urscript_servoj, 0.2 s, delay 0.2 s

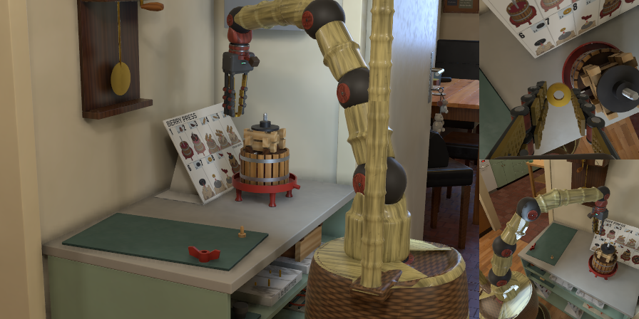R joints 28 22 10 66 1 76 -9, 637 -321 316, 9 -4 -100, -34 -94 1, 34. Torso joints 70. Base. Camera -570 1663 715, 50 -83 -24, -86 -52 0
servoj([0.4920, 0.3835, 0.1823, 1.1511, 0.0089, 1.3228, -0.1514])
rq_move(190)
set_torso([0.070])
set_base([0.000, 0.000, 0.0000])

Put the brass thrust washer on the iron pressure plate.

servoj([0.6231, 0.5158, 0.1199, 0.9947, 0.0081, 1.4998, -0.2808])
rq_move(252)
